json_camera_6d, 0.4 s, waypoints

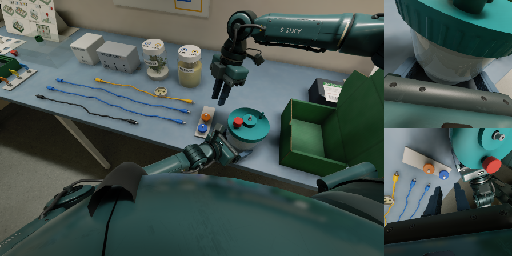R 84 -94 562, -18 73 65, 46 65 -61, 26. L 169 48 642, 78 -18 59, 54 67 -51, 97. Base. Head -18 54. Camera 1416, 0 -59 -80
{"right": {"position": [0.084, -0.094, 0.562], "rotation": [0.872, -0.188, 0.452, 0.455, 0.653, -0.606], "gripper": 0.026}, "left": {"position": [0.169, 0.048, 0.642], "rotation": [0.310, -0.717, -0.624, 0.538, 0.673, -0.507], "gripper": 0.097}, "base": [0.000, 0.000, 0.000], "head": [-0.314, 0.935]}

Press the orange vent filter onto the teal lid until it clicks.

{"right": {"position": [0.055, -0.071, 0.656], "rotation": [0.580, -0.196, 0.791, 0.734, 0.547, -0.402], "gripper": 0.026}, "left": {"position": [0.169, 0.048, 0.642], "rotation": [0.311, -0.721, -0.619, 0.539, 0.670, -0.510], "gripper": 0.087}, "base": [0.000, 0.000, 0.000], "head": [-0.314, 0.935]}
